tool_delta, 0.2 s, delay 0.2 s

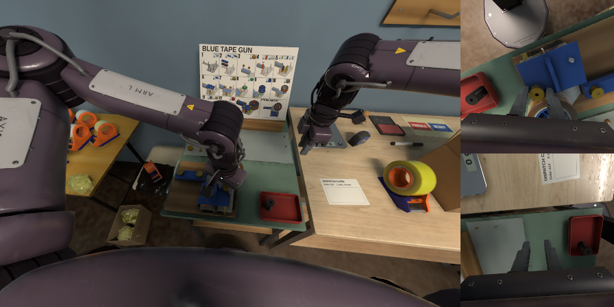R 248 404 331, 0 100 0, -10 0 -100, 25. L -13 476 220, 0 100 0, -84 0 54, 30. Base. Head 6 53. Camera 1437, 0 80 60, 100 0 0

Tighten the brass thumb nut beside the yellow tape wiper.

R500500500 L500499500500500500484 B500500500 E501500
